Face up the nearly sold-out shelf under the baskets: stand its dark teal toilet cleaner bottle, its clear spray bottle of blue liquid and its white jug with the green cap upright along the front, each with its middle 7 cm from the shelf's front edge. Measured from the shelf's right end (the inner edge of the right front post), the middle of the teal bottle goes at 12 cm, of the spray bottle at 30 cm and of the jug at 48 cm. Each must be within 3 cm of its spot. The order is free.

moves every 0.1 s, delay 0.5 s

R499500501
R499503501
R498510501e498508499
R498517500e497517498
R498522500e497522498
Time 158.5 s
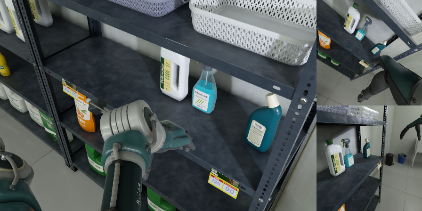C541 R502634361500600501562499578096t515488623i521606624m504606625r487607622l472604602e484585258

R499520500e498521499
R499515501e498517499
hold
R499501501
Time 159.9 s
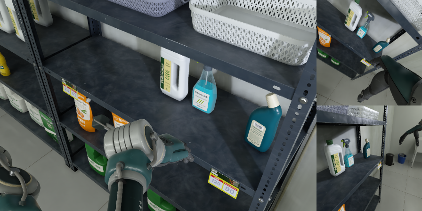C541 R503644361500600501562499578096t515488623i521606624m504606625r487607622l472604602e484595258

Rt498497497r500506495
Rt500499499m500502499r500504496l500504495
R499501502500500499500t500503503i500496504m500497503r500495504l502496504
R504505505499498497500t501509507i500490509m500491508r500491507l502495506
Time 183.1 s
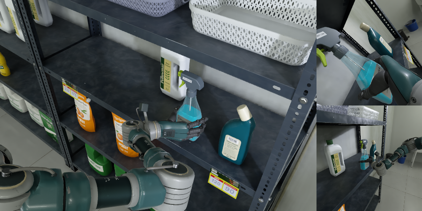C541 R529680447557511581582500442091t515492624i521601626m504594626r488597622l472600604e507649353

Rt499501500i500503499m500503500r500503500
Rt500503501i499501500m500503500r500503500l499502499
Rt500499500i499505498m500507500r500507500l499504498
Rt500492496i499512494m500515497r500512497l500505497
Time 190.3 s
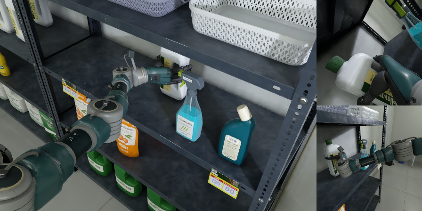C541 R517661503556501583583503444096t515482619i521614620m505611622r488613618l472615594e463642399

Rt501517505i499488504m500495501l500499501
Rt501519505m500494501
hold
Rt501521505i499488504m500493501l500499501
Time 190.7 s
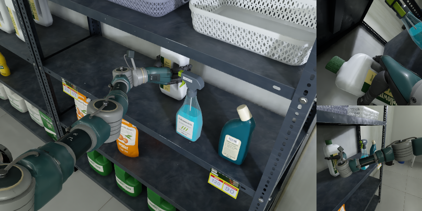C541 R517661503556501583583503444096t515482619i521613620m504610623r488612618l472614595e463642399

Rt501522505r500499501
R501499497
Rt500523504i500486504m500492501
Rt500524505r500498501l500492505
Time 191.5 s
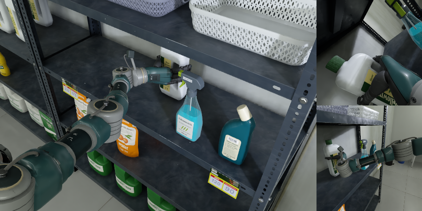C541 R517661503556501583583503444096t516483620i520612620m504610623r488612618l472612597e464642399

R493487492t499530505i500484505m501489502l500498502
R486485484500499500500
R476487476500497500500t505531504i501483505m501487501r500495502
R468489466501496500500t506532504i501482505l500498501
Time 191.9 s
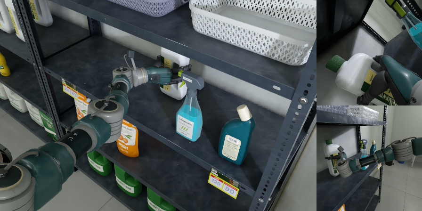C541 R517661503556501583583503444096t516484620i520611620m504610623r488611619l472609598e464642399

R464492459501495500500
R466494457501495500500t505531503m501485502r501493502e531503474
R469496459501495499500r501492503l499497502e524503477
R476496467501496499500e517502483
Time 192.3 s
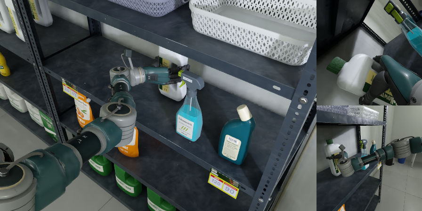C541 R513659499556502583583503444096t511485620i519612620m504611623r487612619l472610598e472642395

R481498476501497500500e510503488
R488502486501498500500t503529503r500491503l500496503e504503494
R493505493
R497507497
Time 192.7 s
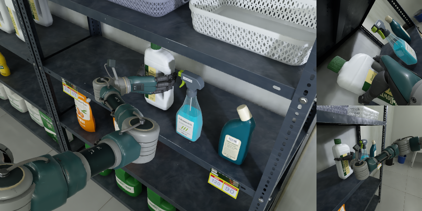C541 R500658482550502587586503450096t513487621i519612620m503611623r487612619l472611597e487644384

R498506499
Rt502529503m502484502r501490503
R498501500
hold
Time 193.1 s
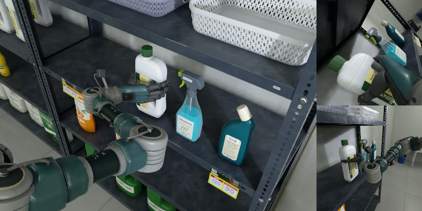C541 R493659473547502588588503453096t514487622i519612620m503611623r487612619l471610598e493645378

Rt500528503l499496503
R499498500500500500500
hold
Rt499527503r500489503l499493504
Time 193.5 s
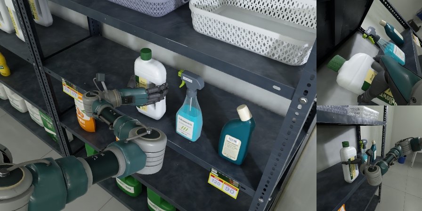C541 R493661473547501588588503453096t515487622i520612620m504611623r487612619l472610598e492647378

hold
R499500499t499523503i501485505m501486502r500491503l499495503
Rt499510502i500494502m500495501r500497501l500498501
R499501499501500501500t499500500i500501500m500501500r500501500l501500500
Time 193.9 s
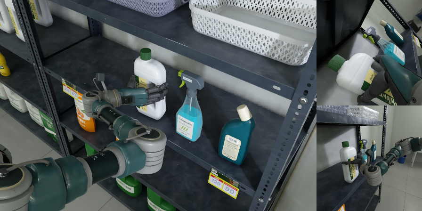C541 R493661473547502588588502453096t516486622i520612620m504611623r488611619l471610599e492647378

Rt499499499i500501499m500502499r500502499l500502499
Rt499499499i500501499r500502499l500502499
Rt500500499i500501499m500502498r500502498l499503498
R500501499t500498498i500504497m500505496r500505497l500503498
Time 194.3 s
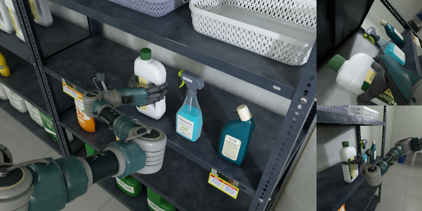C541 R493661473547501588588502453096t517486622i520612620m504611623r487611620l471608599e492647378

Rt500490494i501511492m500510492r500510492l500508492
Rt499484487i501514490m500513490r500510492l499511489
Rt500486487i501510493r500508493
Rt497493489i500503498r500506495
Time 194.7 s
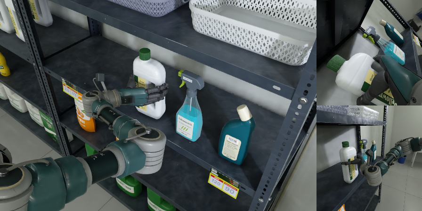C541 R493661473547501589588503453096t516482620i520614618m504613622r488613618l472611597e492647378

Rt497499494i500499501
R499500500
Rt501499497
Rt503498497
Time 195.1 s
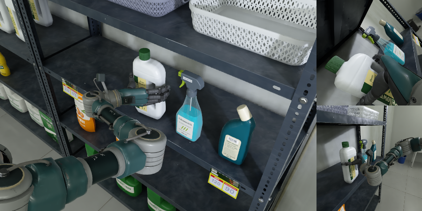C541 R493662473547501588588503453096t516468611i521626610m504624613r487623611l471619590e492647378

Rt504498497
Rt505498497
hold
Rt505498498
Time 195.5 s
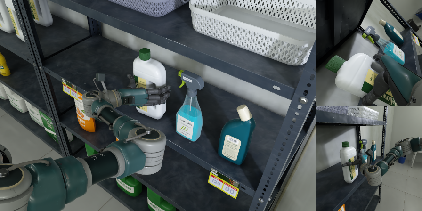C541 R493662473547501588588504453096t511467607i521627610m504627611r487628607l470623586e492647378

R499499499
R498499498
R497499497t503499499
R496499495
R494499491t500500501
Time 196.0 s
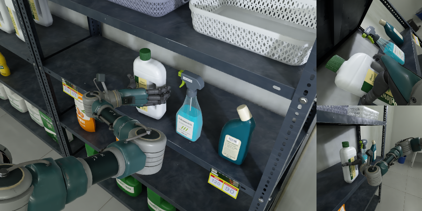C541 R493662473547501588588503453096t514467607i521627610m504627611r487628607l470623586e492647378

R491498487t498501502
R488498480500499500500
R485499474501498500500
R485500470501496501500
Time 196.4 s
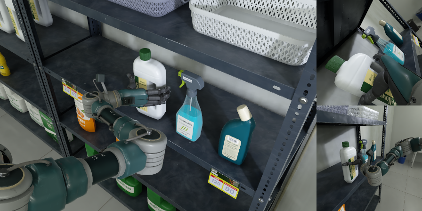C541 R493662472547501588588503453096t517466607i521627610m504627611r487628607l470623586e492647377

R485501470501494501500
R488502476501494501500
R491502483501496501500
R494501491
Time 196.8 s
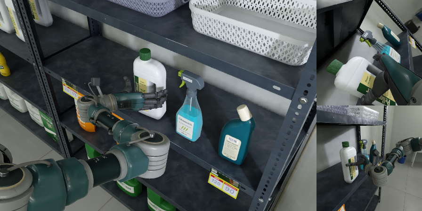C541 R490661467546501589589503454096t516467609i521627610m504627611r487628607l470623586e494647375

R497500497501499500500
hold
hold
hold
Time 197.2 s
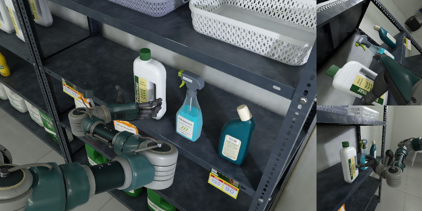C541 R484662454539501592592506461096t515467609i521627610m504627611r487628607l470623586e499649368

hold
R498499500
R497500502
hold
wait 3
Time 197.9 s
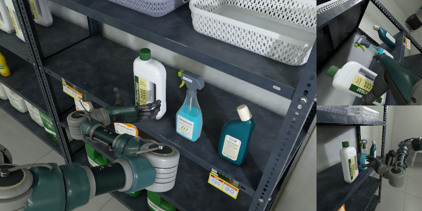C541 R483662453538500593592506462096t515467609i521627610m504627611r487628607l470623586e500649366

hold
hold
hold
hold
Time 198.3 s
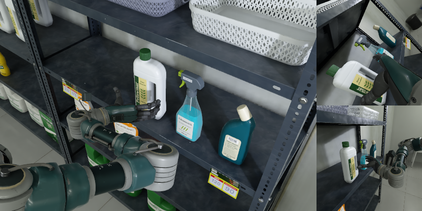C541 R483662453538500593592506462096t515467609i521627610m504627611r487628607l470623586e499649367

hold
hold
hold
hold
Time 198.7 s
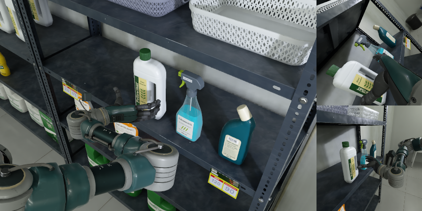C541 R483662453538500593592506462096t515467609i521627610m504627611r487628607l470623586e499649367

hold
hold
hold
hold
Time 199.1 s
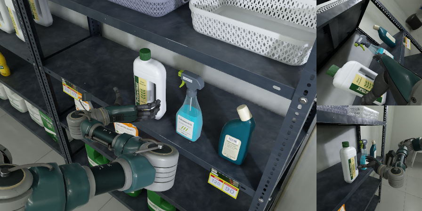C541 R483662453538500593592506462096t515467609i521627610m504627611r487628607l470623586e499649367

done
